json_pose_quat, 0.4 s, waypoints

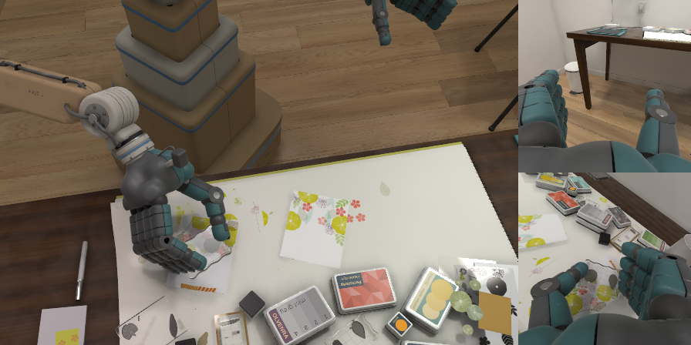R 529 -516 824, 80 -22 -55, -8 -96 26, 60, tips 0 -45 179, 43 40 183, 14 40 183, -14 40 183, -43 40 183. L 558 294 717, 89 -40 -22, -40 -92 3, 156, tips 0 97 180, 43 -93 183, 14 -93 183, -14 -93 183, -43 -93 183. Camera 801 -721 1610, -30 41 -86, 82 58 0
{"right": {"position": [0.529, -0.516, 0.824], "rotation": [0.134, 0.881, 0.021, 0.453], "gripper": 0.060, "thumb": [0.000, -0.045, 0.179], "index": [0.043, 0.040, 0.183], "middle": [0.014, 0.040, 0.183], "ring": [-0.014, 0.040, 0.183], "little": [-0.043, 0.040, 0.183]}, "left": {"position": [0.558, 0.294, 0.717], "rotation": [0.141, 0.766, -0.149, 0.609], "gripper": 0.156, "thumb": [0.000, 0.097, 0.180], "index": [0.043, -0.093, 0.183], "middle": [0.014, -0.093, 0.183], "ring": [-0.014, -0.093, 0.183], "little": [-0.043, -0.093, 0.183]}}

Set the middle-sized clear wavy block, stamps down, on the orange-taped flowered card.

{"right": {"position": [0.529, -0.516, 0.820], "rotation": [0.133, 0.881, 0.021, 0.453], "gripper": 0.045, "thumb": [0.000, -0.015, 0.171], "index": [0.043, 0.028, 0.181], "middle": [0.014, 0.028, 0.181], "ring": [-0.014, 0.028, 0.181], "little": [-0.043, 0.028, 0.181]}}
